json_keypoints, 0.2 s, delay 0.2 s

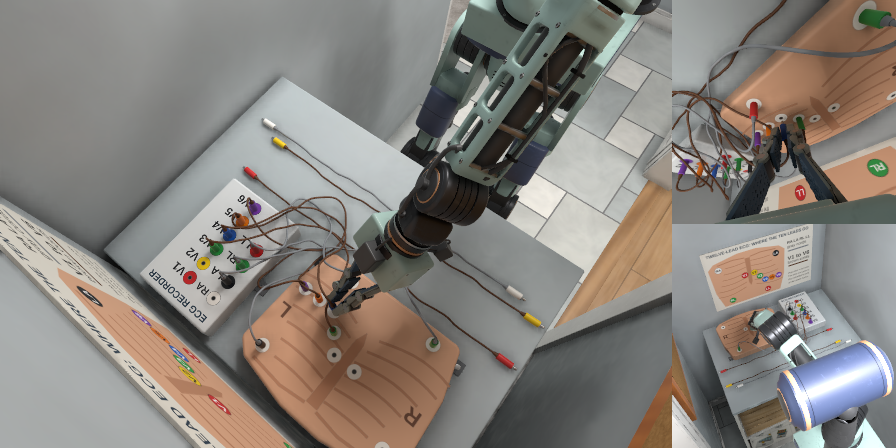R 680 38 91, 52 -24 -82, 45 89 2, 11. Base. Camera 800 171 828, -28 -28 -92, -61 79 -5
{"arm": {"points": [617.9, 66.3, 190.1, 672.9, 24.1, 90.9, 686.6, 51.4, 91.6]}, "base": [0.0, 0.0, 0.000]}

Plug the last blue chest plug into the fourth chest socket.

{"arm": {"points": [617.8, 66.6, 185.8, 675.6, 28.7, 87.2, 684.4, 46.6, 87.5]}, "base": [0.1, 0.1, 0.000]}
